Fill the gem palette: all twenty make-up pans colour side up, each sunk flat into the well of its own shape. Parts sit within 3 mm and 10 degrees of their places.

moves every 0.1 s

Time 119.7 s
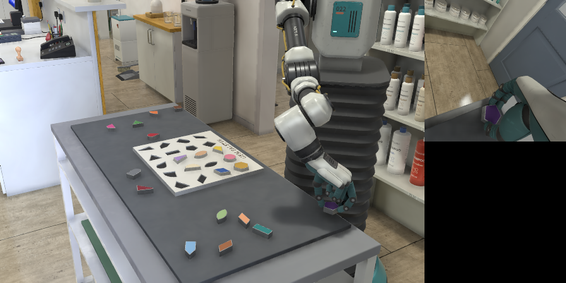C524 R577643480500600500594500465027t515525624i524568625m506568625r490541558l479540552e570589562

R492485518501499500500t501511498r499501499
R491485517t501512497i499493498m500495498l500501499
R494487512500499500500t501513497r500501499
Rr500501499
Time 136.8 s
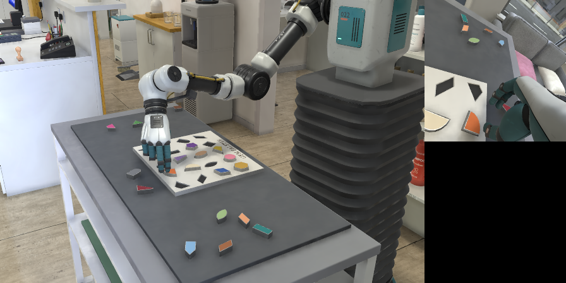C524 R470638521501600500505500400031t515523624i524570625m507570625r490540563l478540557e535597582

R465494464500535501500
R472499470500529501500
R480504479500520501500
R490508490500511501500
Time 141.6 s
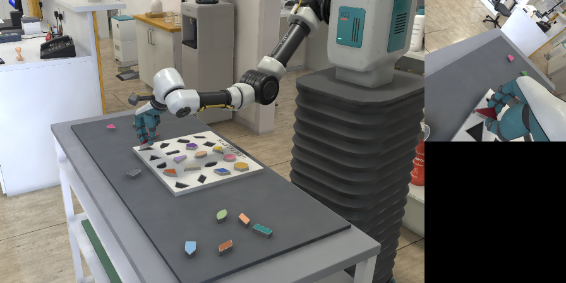C524 R456636560500600500441500581014t515532624i524562625m507560624r490543556l478542551e541601579

R501498530501535499500
R501498526500531500500
R501501520500525500500t502510497i499494498m499497499
R501503514500518500500t501507498i499495498m499498499
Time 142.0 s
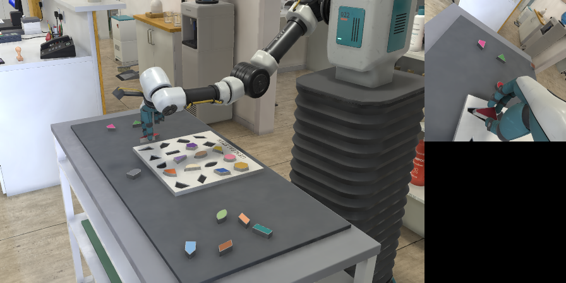C524 R456637570500600500478500598014t515532624i524562625m506560624r490543556l478542551e534595580

R501506509500511500500
R501508504
R501507501
hold
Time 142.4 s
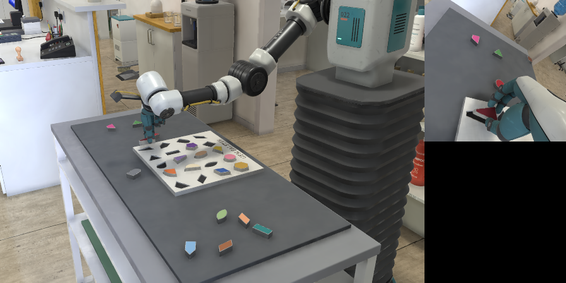C524 R455640572500600500484500599014t515532624i524563625m506560624r490543556l478542551e533594581

hold
hold
R500501499
R499504498500501500500
R499507499
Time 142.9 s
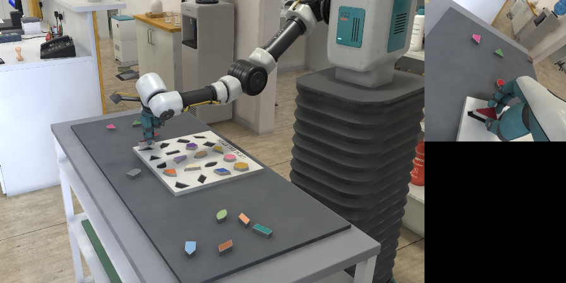C524 R455641571500600500485500599014t515532624i524563625m506560624r490543556l478542551e532593580

R500509499
R501508500
R501505500
R501502500
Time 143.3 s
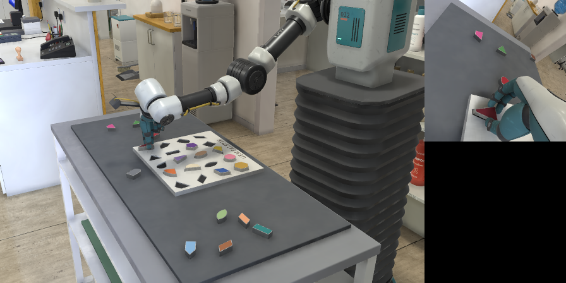C524 R455645571501600500485500599014t515532624i524563625m506560624r490543556l478542551e532592580

R501501500
hold
R502499500
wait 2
Rt501504499i499497499m500499500
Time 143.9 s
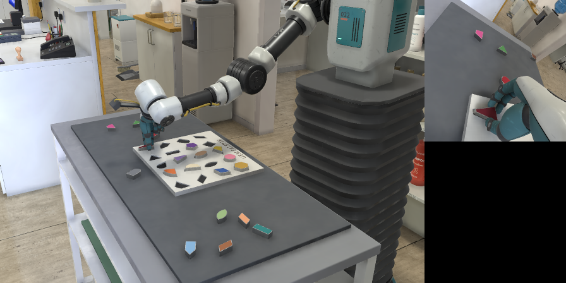C524 R455646571500600500485500599014t515532624i524563625m506560624r490543556l478542551e532592580

R502498500t499500500i500499500m500499500
R502497500t500498500i500502500m500502500
R501495500t500496500i500504500m500504500
R501490500m500504500
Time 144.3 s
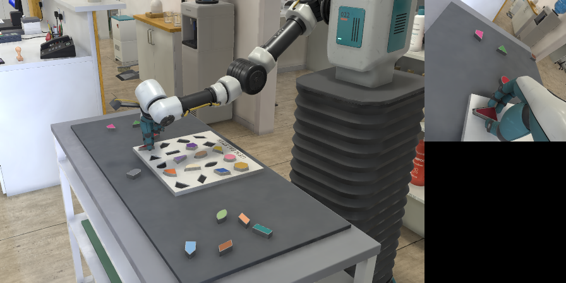C524 R455645571501600500485500599018t515530624i524565625m506562624r490543556l478542551e532592580

R501485502t500497500i500502500
R501484511500497500500m500502500r500499504l500498504
R500485523500494500500t500494500i500505500m500507501r500499503l500499503
R499488541501489500500t500493500i500506500m501508501r500498506l501498506
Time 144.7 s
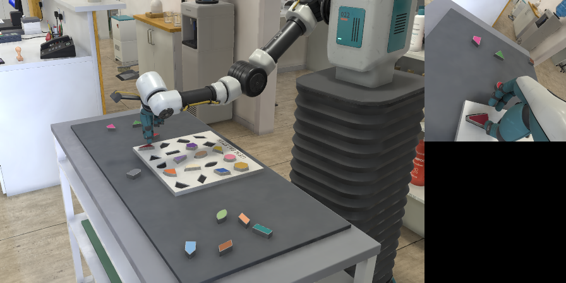C524 R454640575501600500481500598026t514526624i524568625m506567624r490542558l478540553e533596584

R499490554501485501500r500499504l501500503
R499495553500485500500l500500503
R499499541500488500500r500500502l500500502
R500504523r500500502
